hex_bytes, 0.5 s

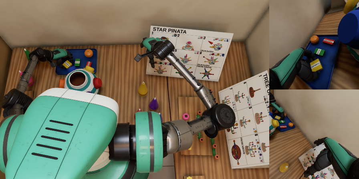R 58 1010 595, 1 100 0, -36 0 93, 96, tips 15 -12 123, 23 106 124, 6 106 125, -10 40 66, -21 39 60. L -407 1292 704, 11 99 -10, -66 -1 -75, 38, tips 15 -20 124, 24 -73 125, 6 -73 125, -10 -40 64, -21 -39 58. Base. Camera 1312, 0 92 38, 100 0 0

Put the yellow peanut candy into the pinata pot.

80080080080080080000080080080080080080080080080080080080080080080087981865B7FB80081DC298037ED7FF7FA81D8028018117F78028017C68017FA7DB800800800
